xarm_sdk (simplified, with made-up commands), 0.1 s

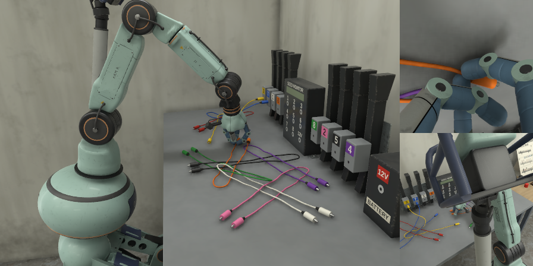R 439 25 4, 16 30 -94, 43 84 34, 14, tips 0 29 102, 8 -1 135, -8 -1 135. Base. Camera 197 -1059 447, 9 94 -33, 99 -12 -6
arm.set_servo_cartesian([438.7, 25.1, 4.1, 160.4, 0.3, 152.9])
arm.set_gripper_position(82)
arm.move_thumb(0.0, 28.5, 102.1)
arm.move_index(8.1, -1.3, 134.8)
arm.move_middle(-7.7, -1.2, 134.9)
base.move(0.0, 0.0, 0.0)

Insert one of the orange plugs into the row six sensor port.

arm.set_servo_cartesian([438.7, 25.6, 10.6, 160.4, 0.3, 152.9])
arm.set_gripper_position(96)
arm.move_index(-9.0, -2.8, 124.0)
arm.move_middle(8.8, -3.8, 123.9)
